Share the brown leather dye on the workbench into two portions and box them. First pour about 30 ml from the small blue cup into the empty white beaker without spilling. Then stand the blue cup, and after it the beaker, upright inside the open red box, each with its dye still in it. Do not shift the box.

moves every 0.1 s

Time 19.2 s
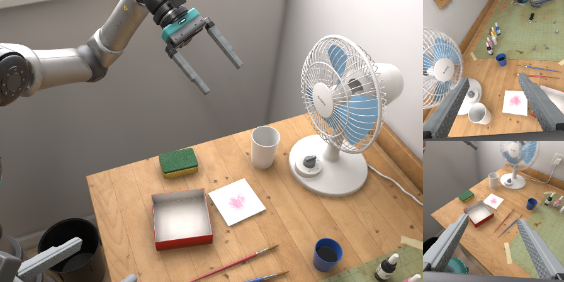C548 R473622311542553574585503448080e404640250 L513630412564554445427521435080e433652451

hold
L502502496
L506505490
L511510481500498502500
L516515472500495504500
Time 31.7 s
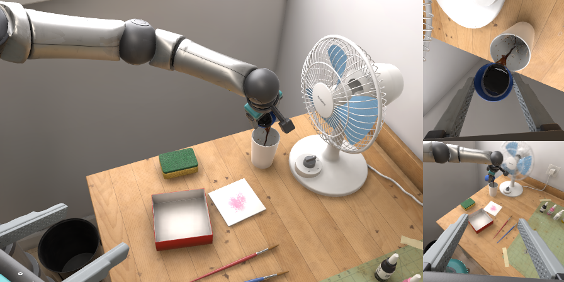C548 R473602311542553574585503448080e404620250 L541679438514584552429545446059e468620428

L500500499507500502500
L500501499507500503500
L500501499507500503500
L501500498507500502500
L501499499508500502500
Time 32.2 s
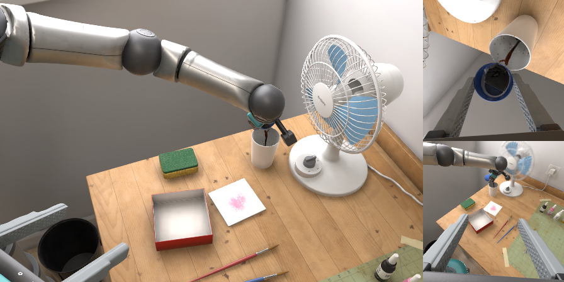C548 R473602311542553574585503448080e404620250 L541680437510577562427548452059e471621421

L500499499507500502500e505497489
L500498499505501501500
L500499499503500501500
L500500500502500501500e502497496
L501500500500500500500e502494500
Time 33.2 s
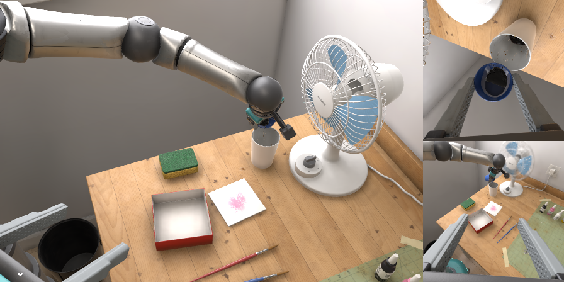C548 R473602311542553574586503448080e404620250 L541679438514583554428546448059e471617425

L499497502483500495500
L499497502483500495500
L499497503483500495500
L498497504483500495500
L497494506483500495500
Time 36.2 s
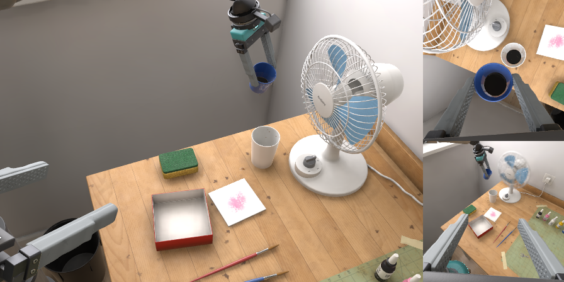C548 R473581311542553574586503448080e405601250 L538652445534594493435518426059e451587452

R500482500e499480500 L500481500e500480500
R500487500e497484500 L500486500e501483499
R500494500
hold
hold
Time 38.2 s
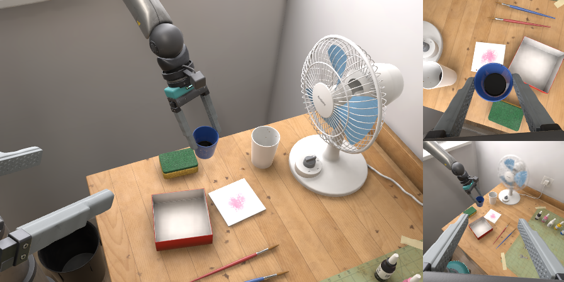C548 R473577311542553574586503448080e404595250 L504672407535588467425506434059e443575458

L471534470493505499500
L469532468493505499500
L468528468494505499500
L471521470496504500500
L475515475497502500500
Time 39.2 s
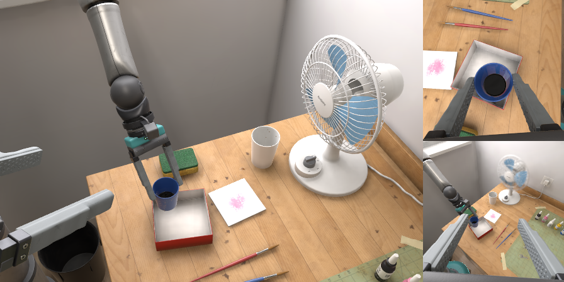C548 R473577311542553574586503448080e404595250 L484689386534583455420500440059e439594455

hold
hold
hold
hold
hold
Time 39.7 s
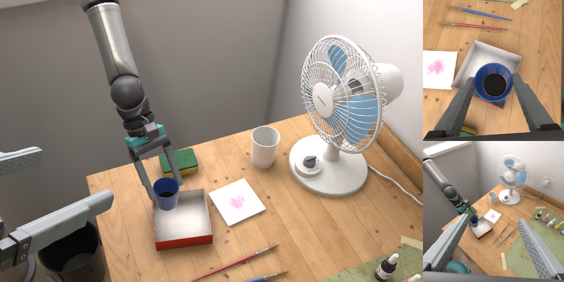C548 R473577311542553574586503448080e404595250 L484689386534583455420500440059e439594455

hold
hold
hold
hold
L501504500
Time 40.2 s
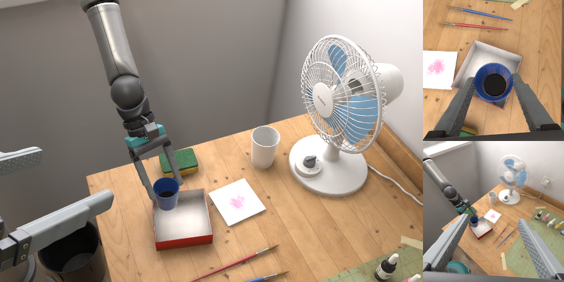C548 R473577311542553574586503448080e404595250 L485689386534583455420500440059e439594455

L502510500e496510497
L502517500499500499500e493517495
L501522501e493519494
L501522501e494519493
L501518500e496515493
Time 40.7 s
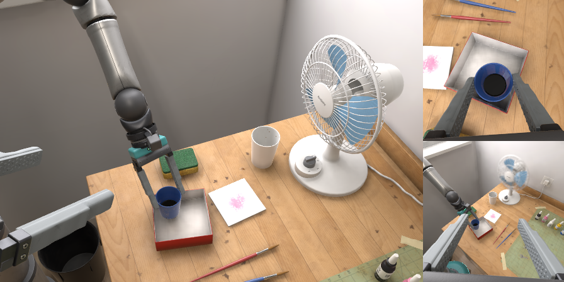C548 R473577311542553574585503448080e404595250 L485699386534582454420500440059e437602452

L500513500e498510495
L500509500e500507496
L500505500e500504498
Le500501499
hold
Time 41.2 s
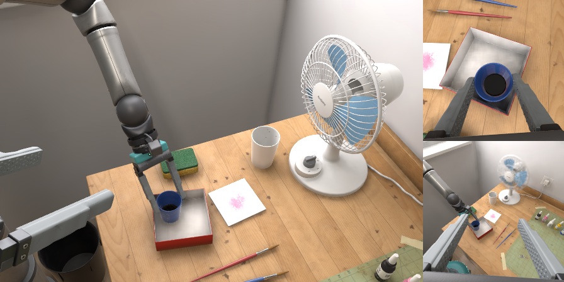C548 R473577311542553574585503448080e404595250 L485703386534582455420500440059e436605451

hold
L500500500500501500521
hold
hold
hold
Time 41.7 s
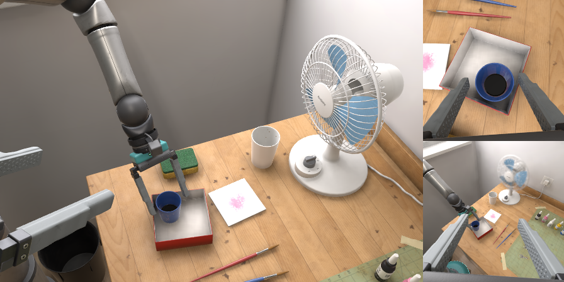C548 R473577311542553574586503448080e404595250 L485703386534582454419500441079e437605451

hold
hold
L500499501
L497493504
L495486509500499500500e491490511
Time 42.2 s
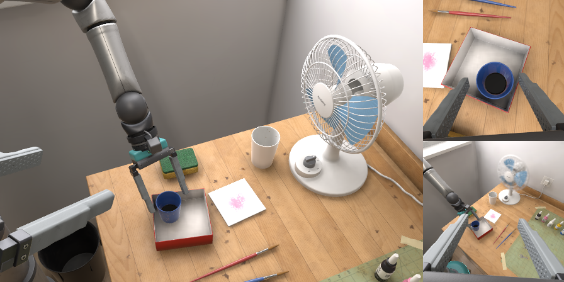C548 R473577311542553574586503448080e404595250 L485700387534582454419500441080e436604451

L497477518500497500500e489481516
L502470525500495500500e490472518
L513473526500490500500e490477514
L522481524500485500500
L529488524499483499500
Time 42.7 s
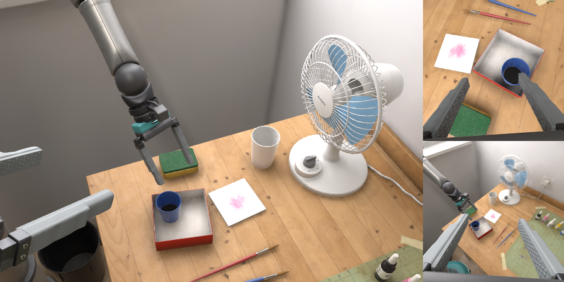C548 R473577311542553574586503448080e404595250 L490688399541582461431500428080e431594459

L533491524499482499500
L534493523500481499500
L533493523500481499500
L533493523500481499500
L533493523500481499500
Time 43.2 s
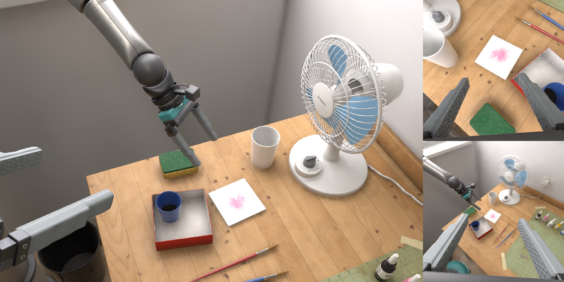C548 R473577311542553574586503448080e404595250 L508684412554581477460500408080e428597458

L533494523500482499500e502513493
L533494523500482499500e505514491
L533495522500481499500e506517489
L534496522500482499500e509518486
L536498522500486499500e515516484
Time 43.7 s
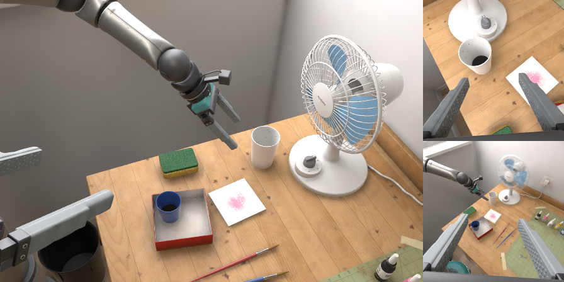C548 R473577311543553574585503448080e404595250 L526681425560580495493500400080e431605453

L537501521501489499500e519513482
L530506514501494499500
L519509506
L508507502
hold
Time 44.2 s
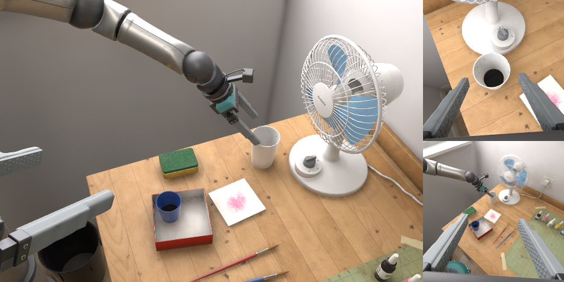C548 R473577311543553574585503448080e404595250 L537683430560580500500500400080e439611445

L500500500
hold
L501501500
L505507501
L510514501
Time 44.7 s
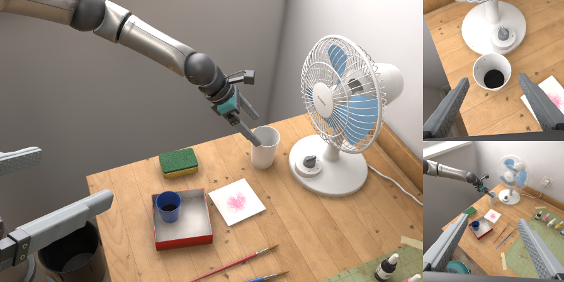C548 R473577311543553574585503448080e404595250 L537685431560580500500500400080e440611444

L517521502500499499500
L520526501
L517522500
L512514500
L506507501501500500500
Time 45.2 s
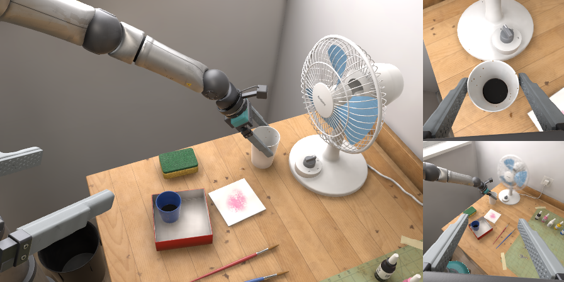C548 R473577311543553574585503448080e404595250 L546696431561579500501500400080e449616431

hold
hold
L500500500
L500500500500500500496
hold
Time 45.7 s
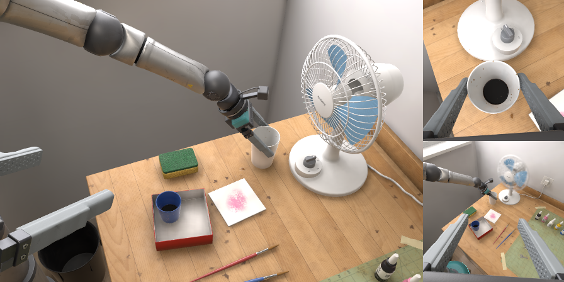C548 R473577311543553574585503448080e404595250 L546696431561579501501500400077e450617430

L500500500500500500496
hold
L500500500500500500496
hold
L500499500500500500496
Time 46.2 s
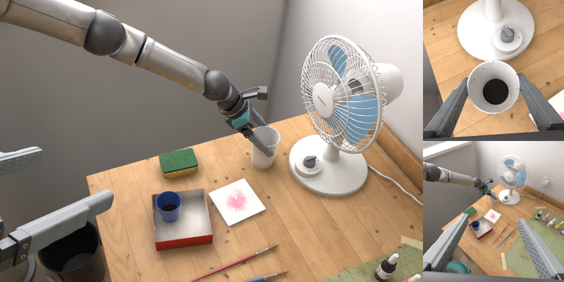C548 R473577311542553574586503448080e404595250 L546696431561579501501500400073e450617430

L500493500
L500486500
L498475498500502500500
L495467494499504500500
L489467487499508500500
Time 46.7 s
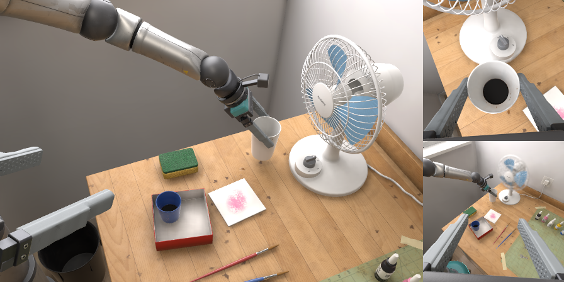C548 R473577311542553574586503448080e404595250 L545684429561579498497500400073e447613438

L483472479500513500500
L476480471500517500500
L472487465499518500500
L470493463499519500500
L469496462500519500500
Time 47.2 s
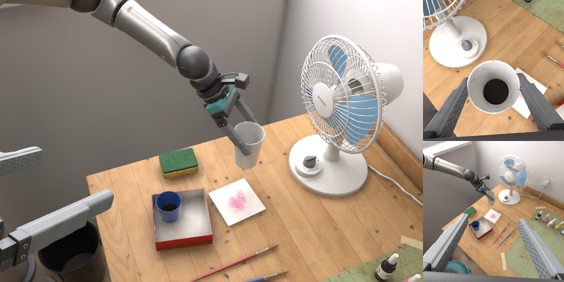C548 R473577311542553574586503448080e404595250 L531676412557579479465501406073e440604450

L468498462500519500500
L468499462499519500500
L468499463499520501500
L468500463500520501500
L469500463500519500500
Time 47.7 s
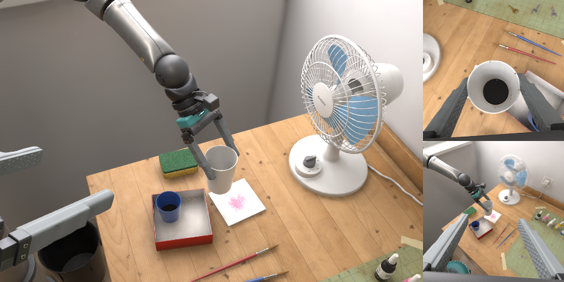C548 R473577311542553574586503448080e404595250 L514676392546580460434500425073e439599453

L469501464500518500500
L471502467499515500500
L474504470499511500500
L481504477500506500500
L488503485500503500500
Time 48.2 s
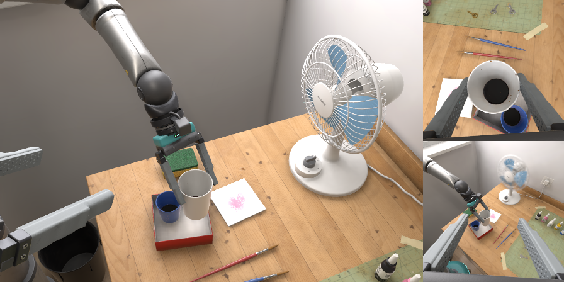C548 R473577311542553574586503448080e404595250 L501678376537579452420500440073e438603451

L494501493
hold
hold
hold
L500505498
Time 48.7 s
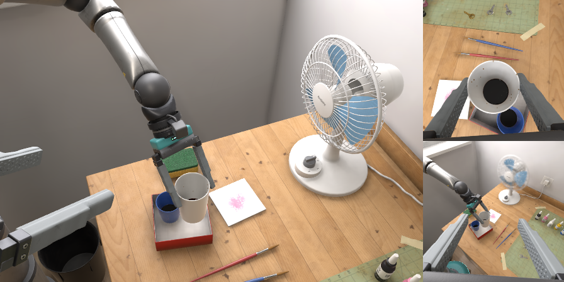C548 R473577311542553574585503448080e404595250 L500678375536579451420500441073e437604451

L499512496
L499521497
L499527499
L499528500
L500525500
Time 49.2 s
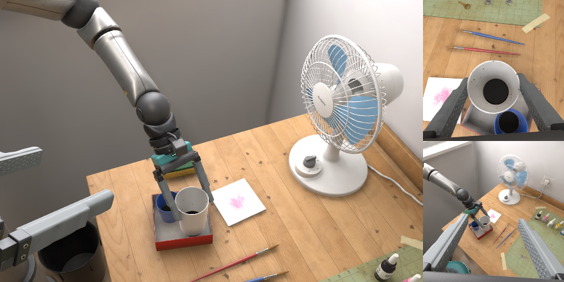C548 R473577311542553574585503448080e404595250 L500691374536579451420500441073e436611446

L500518500
L500512500
hold
hold
L499500500
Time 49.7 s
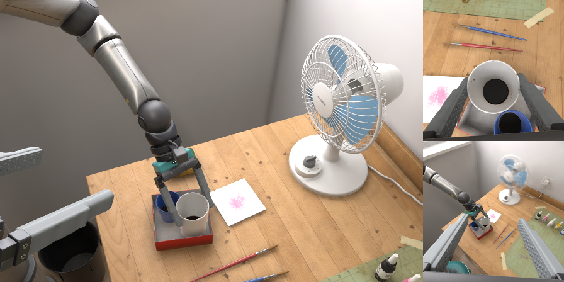C548 R473577311542553574585503448080e404595250 L500695374536579451420500441073e436614444

hold
hold
hold
L500500500500500500510
hold
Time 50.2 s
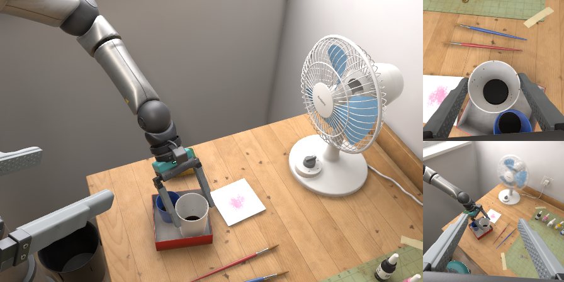C548 R473577311542553574585503448080e404595250 L500695374536579451420500441078e436614444

hold
hold
L499497502
L496492505
L493484511
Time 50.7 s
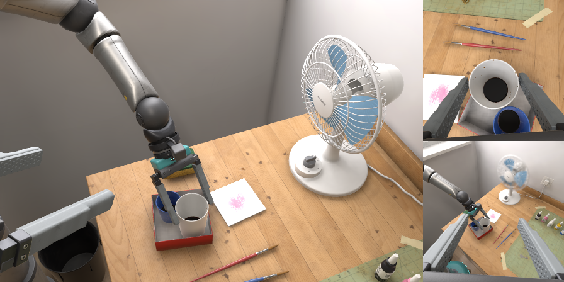C548 R473577311542553574586503448080e404595250 L499693375536579451420500441080e435613445

L489474517e498472522
L486469520e499463526
L486467521e500458524
L488472517e501460519
L491480512
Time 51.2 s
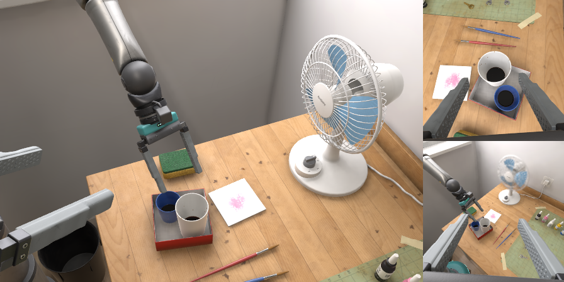C548 R473577311542553574586503448080e404595250 L492678385537579451420501441080e435594457

L494488506
hold
L500499501
hold
hold
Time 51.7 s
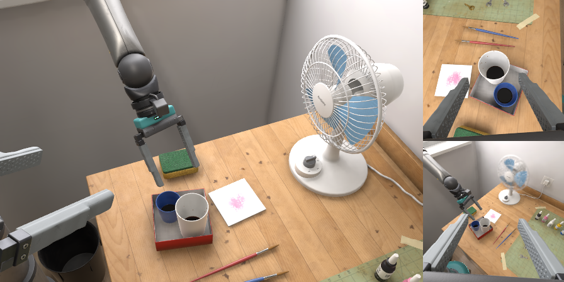C548 R473577311542553574586503448080e404595250 L491675386537579451420501441080e435589459

hold
hold
hold
hold
hold
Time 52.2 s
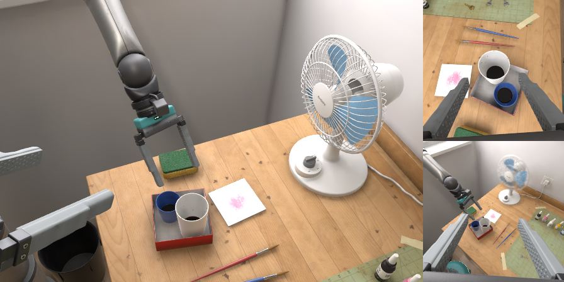C548 R473577311542553574586503448080e404595250 L491675386537579451420501441080e435589459

hold
hold
hold
hold
hold
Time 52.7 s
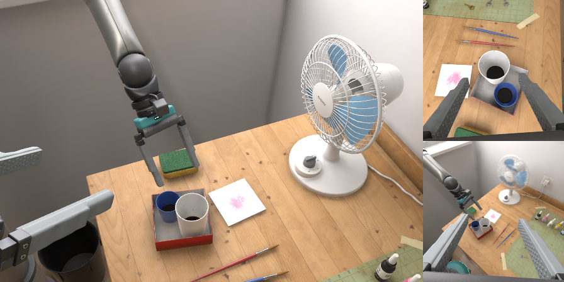C548 R473577311542553574586503448080e404595250 L491675386537579451420501441080e435589459

hold
hold
hold
hold
hold
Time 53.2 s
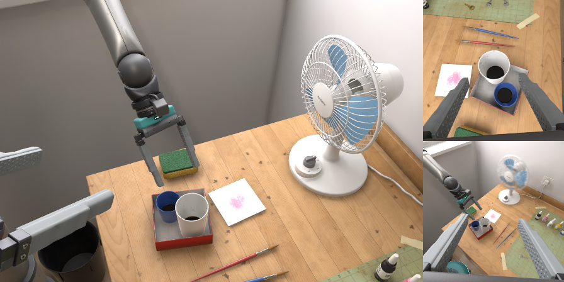C548 R473577311542553574586503448080e404595250 L491675386537579451420501441080e435589459

done
